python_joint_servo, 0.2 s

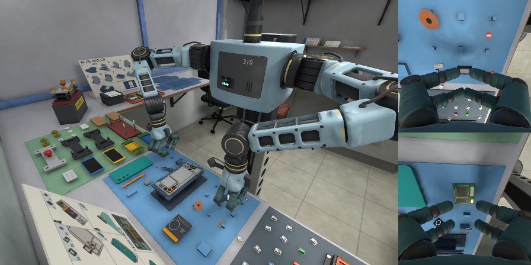R joints 87 64 -117 126 -103 57 61, 348 -179 16, -1 21 -98, -100 -5 0, 32, tips 19 -24 109, 19 24 109, -19 24 109, -19 -24 109. L joints 96 50 -119 120 -100 70 -106, 384 186 42, 0 6 -100, -100 -4 0, 12, tips 19 14 109, 19 -14 110, -19 -6 107, -19 5 107. Torso joints 710. Base. Camera 725 354 506, -64 -57 -52, -67 74 0
right.servo_j([1.524, 1.112, -2.035, 2.205, -1.798, 0.996, 1.061])
right.gripper.move(0.032)
right.move_thumb(0.019, -0.024, 0.109)
right.move_index(0.019, 0.024, 0.109)
right.move_middle(-0.019, 0.024, 0.109)
right.move_ring(-0.019, -0.024, 0.109)
left.servo_j([1.683, 0.864, -2.074, 2.100, -1.748, 1.228, -1.847])
left.gripper.move(0.012)
left.move_thumb(0.019, 0.014, 0.109)
left.move_index(0.019, -0.014, 0.110)
left.move_middle(-0.019, -0.006, 0.107)
left.move_ring(-0.019, 0.005, 0.107)
torso.move(0.710)
base.move(0.000, 0.000, 0.000)

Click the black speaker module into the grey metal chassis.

right.servo_j([1.527, 1.116, -2.033, 2.210, -1.796, 0.999, 1.061])
right.move_thumb(0.019, -0.025, 0.109)
left.servo_j([1.681, 0.443, -2.001, 1.967, -1.640, 1.450, -1.605])
left.gripper.move(0.000)
left.move_thumb(0.018, 0.007, 0.104)
left.move_index(0.019, -0.003, 0.102)
left.move_middle(-0.019, 0.000, 0.102)
left.move_ring(-0.019, -0.001, 0.102)
torso.move(0.709)
